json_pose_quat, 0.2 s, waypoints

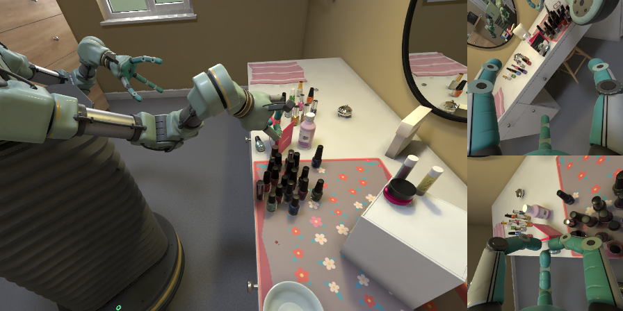R 553 -442 187, 75 -4 -66, -65 8 -75, 13, tips 0 -14 133, 12 7 133, -12 7 133. L 433 15 212, 42 -79 -43, -91 -37 -21, 142, tips 0 82 147, 71 -41 147, -71 -41 147. Camera 149 -738 522, 47 57 -67, 73 -68 -7
{"right": {"position": [0.553, -0.442, 0.187], "rotation": [0.291, -0.610, 0.676, -0.294], "gripper": 0.013, "thumb": [0.000, -0.014, 0.133], "index": [0.012, 0.007, 0.133], "middle": [-0.012, 0.007, 0.133]}, "left": {"position": [0.433, 0.015, 0.212], "rotation": [0.217, 0.669, -0.519, 0.485], "gripper": 0.142, "thumb": [0.000, 0.082, 0.147], "index": [0.071, -0.041, 0.147], "middle": [-0.071, -0.041, 0.147]}}

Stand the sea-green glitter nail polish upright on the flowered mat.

{"right": {"position": [0.563, -0.417, 0.181], "rotation": [0.196, -0.729, 0.575, -0.316]}, "left": {"rotation": [0.217, 0.670, -0.519, 0.485]}}
